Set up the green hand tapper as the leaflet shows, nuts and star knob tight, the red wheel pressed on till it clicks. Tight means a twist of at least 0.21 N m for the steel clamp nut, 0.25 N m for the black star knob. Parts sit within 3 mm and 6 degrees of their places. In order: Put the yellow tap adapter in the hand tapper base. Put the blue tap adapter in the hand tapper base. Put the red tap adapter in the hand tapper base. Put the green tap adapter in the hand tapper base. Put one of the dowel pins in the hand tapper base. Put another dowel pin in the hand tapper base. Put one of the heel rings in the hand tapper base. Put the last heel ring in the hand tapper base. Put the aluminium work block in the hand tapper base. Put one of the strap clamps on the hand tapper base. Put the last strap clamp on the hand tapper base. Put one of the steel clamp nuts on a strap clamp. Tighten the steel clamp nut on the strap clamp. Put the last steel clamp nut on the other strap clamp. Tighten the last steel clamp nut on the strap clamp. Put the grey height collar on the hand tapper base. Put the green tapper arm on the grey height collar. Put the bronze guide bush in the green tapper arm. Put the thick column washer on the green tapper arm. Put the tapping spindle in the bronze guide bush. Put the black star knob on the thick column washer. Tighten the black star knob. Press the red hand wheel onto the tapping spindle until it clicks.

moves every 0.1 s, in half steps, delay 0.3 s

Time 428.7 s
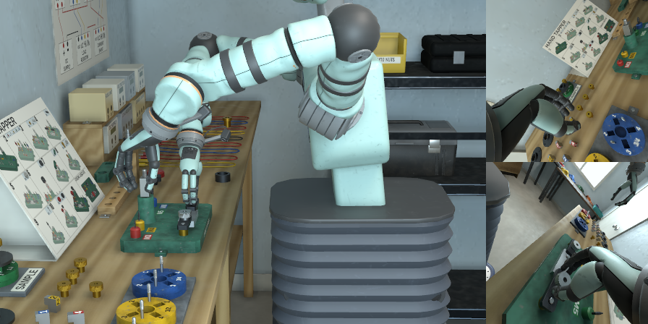C515 R466640694500600500485500401029t513518605i520560605m505561605e472567784 L451602591500600500592500461019t513477605i520445605m505445605e541535577

Ri500495500m500496501
Rt500502499i500499500m501500500
Rt501517496i499495498m500495497
Rt503530489i498489495m500489494
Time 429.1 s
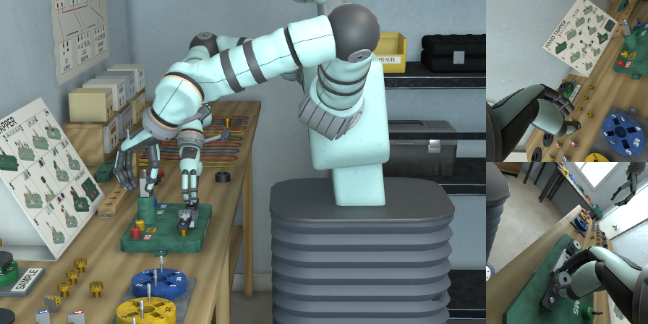C515 R466640694500600500485500401023t513520605i520555606m505557605e472567784 L451602591500600500592500461019t513477605i520445605m505445605e541535577

R504496503t504537483i498484493m499484492
hold
Rt503533484i498484494m499483492
hold
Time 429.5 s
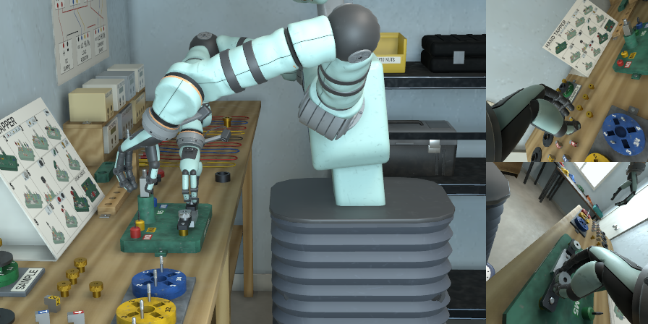C515 R466640694500600500485500401019t514523604i520553605m505556605e472567784 L451602591500600500592500461019t513477605i520445605m505445605e541535577

hold
hold
R500496502500514500500
R498496502500528500500
R498496502500520500500
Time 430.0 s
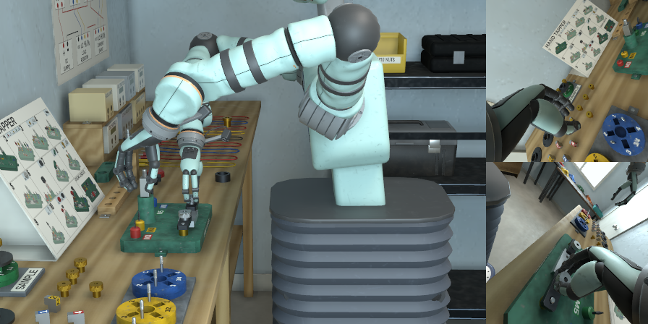C515 R466640694500600500485500401016t515524604i522551604m505556605e472567784 L451602591500600500592500461019t513477605i520445605m505445605e541535577

R498496502500508500500
hold
hold
R495496503500516502500
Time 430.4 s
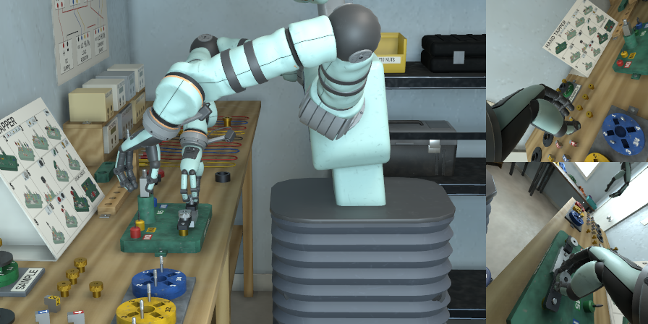C515 R466640694500600500472500404016t514524604i522550604m505556605e472568785 L451602591500600500592500461019t513477605i520445605m505445605e541535577

R493496505500530502500
R491496504500522502500
hold
hold
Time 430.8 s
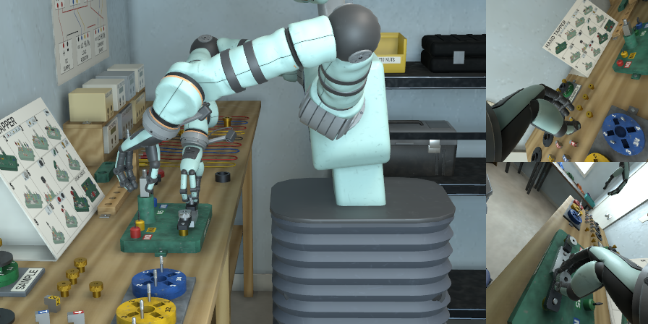C515 R466640694500600500465500407016t513524604i522550604m505557605e472570785 L451602591500600500592500461019t513477605i520445605m505445605e541536577

R491496506500518500500
R489496506500530500500
R489496506502522502500t507532485i495487494m499480491
hold
